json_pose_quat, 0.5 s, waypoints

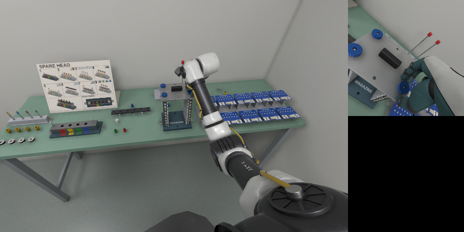R 584 -411 242, 0 -1 -100, 96 -26 0, 33, tips 15 22 124, 23 71 126, 6 71 125, -10 41 64, -21 39 58. Base. Head -28 45. Camera 67 -43 713, 62 -33 -71, -47 -88 0
{"arm": {"position": [0.584, -0.411, 0.242], "rotation": [0.003, 0.795, 0.607, -0.001], "gripper": 0.033, "thumb": [0.015, 0.022, 0.124], "index": [0.023, 0.071, 0.126], "middle": [0.006, 0.071, 0.125], "ring": [-0.010, 0.041, 0.064], "little": [-0.021, 0.039, 0.058]}, "base": [0.000, 0.000, 0.000], "head": [-0.487, 0.786]}

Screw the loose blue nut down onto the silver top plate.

{"arm": {"position": [0.584, -0.412, 0.243], "rotation": [-0.002, 0.419, 0.908, 0.002], "ring": [-0.010, 0.040, 0.066], "little": [-0.020, 0.039, 0.059]}}
